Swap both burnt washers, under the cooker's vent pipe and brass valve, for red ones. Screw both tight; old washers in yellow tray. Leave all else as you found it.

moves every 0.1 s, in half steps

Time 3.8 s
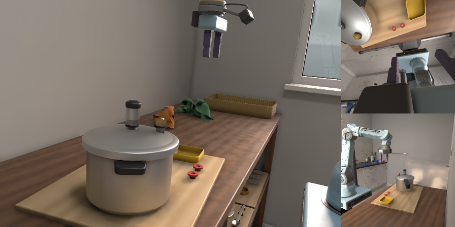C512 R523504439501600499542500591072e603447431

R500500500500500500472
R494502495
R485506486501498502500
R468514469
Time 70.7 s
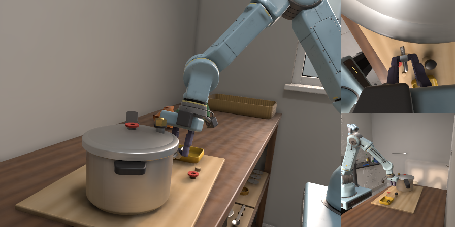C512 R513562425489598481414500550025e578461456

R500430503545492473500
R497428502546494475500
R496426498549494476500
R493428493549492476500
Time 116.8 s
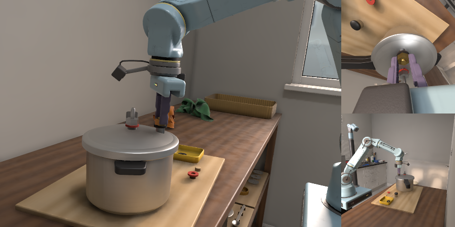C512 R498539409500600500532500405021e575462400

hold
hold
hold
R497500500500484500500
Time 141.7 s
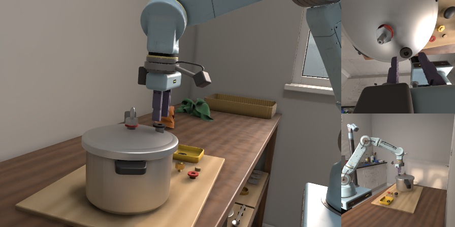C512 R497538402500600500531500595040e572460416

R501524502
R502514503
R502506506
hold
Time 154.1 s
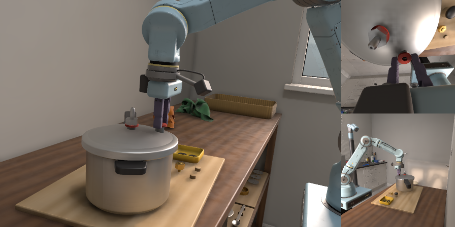C512 R497542403500600500531500595027e572460415

hold
hold
R500500500500502500511
hold
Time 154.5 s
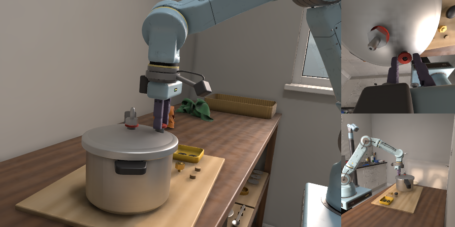C512 R497542403500600500532500595034e572460415

hold
hold
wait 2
R498498497
R498494494
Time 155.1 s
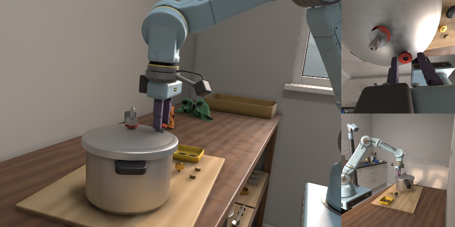C512 R497542402500600500532500595038e572460415

R499486496
R501478502
R508478519500496500500
R518482539500492500500
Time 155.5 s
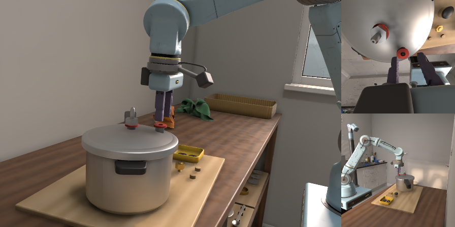C512 R498537405500600500530500595038e574459416

R528492564500490500500
R536502580500486500500
R538520586502484499500
R537536584502484499500
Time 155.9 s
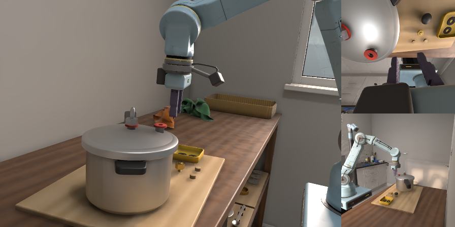C512 R506540422500600500519500598038e580455423

R533554575500486500500
R530568564500486500500
R523582550500484500500
R515590536500484500500
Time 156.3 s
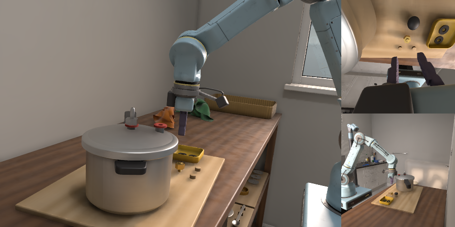C512 R512556435500600499508501600038e579456428

R509588523503486500500
R506578513503486500500
R503556505500488500500
R501534502500492500500
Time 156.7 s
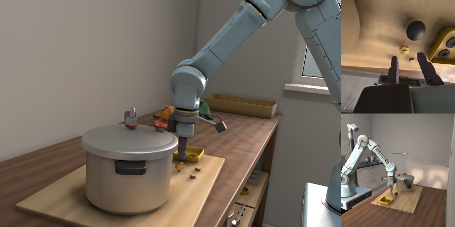C512 R513571437500600500498500600038e570461431

R500516500
hold
hold
hold
R500510500500502500500
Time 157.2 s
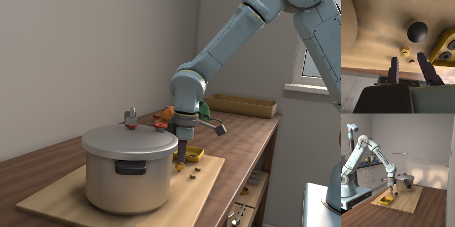C512 R513572437500600500497500600038e569462431

R500520500
R500524500500502500500
R500522500
R501516504
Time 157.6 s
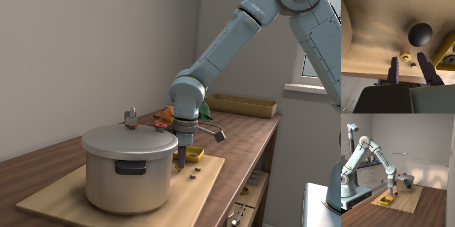C512 R513577437500600500499500600038e566464432

R500506507
hold
hold
hold
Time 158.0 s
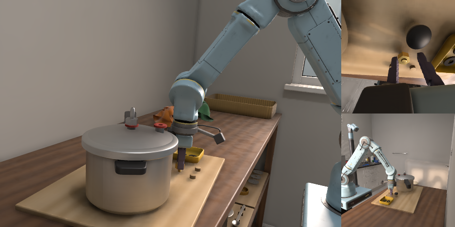C512 R513577438500600500499500600038e566464432

R500500500500500500462
hold
hold
hold
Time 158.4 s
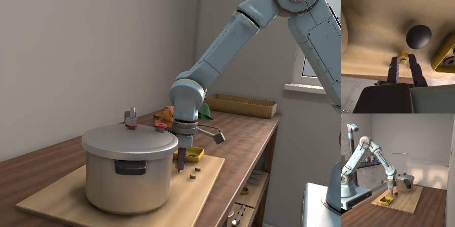C512 R513577438500600500499500600021e566464432

hold
hold
hold
hold
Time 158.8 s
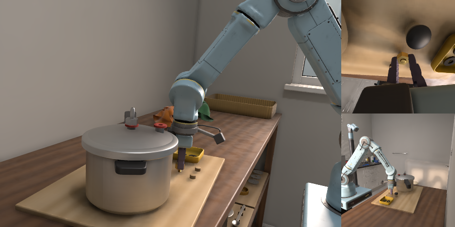C512 R513577438500600500499500600020e566464432

R500486500
R500472500500498500500
R500456500500490500500
R499446498500482500500
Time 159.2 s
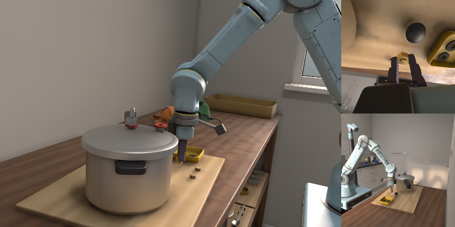C512 R513570438500600500494500600020e569462432

R497428492500472500500
R495412482500462500500
R490408472500458500500
R486410463500456500500
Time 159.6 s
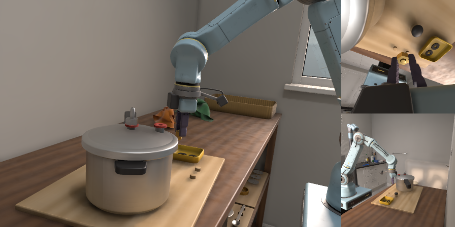C512 R511551433499600500466500594020e579456432

R480418451499456498500
R476428438499458498500
R473442426500458500500
R470454419500458500500
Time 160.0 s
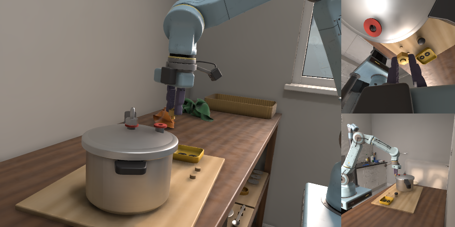C512 R506536419500600500437500578020e582454429

R469472421500458500500
R471488427500458500500
R480500448500466500500
R489506471500478500500
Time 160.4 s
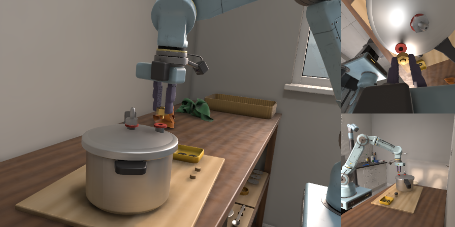C512 R501534406500600500418500557020e576457425

R496504488500488500500
R499502496
hold
hold
hold
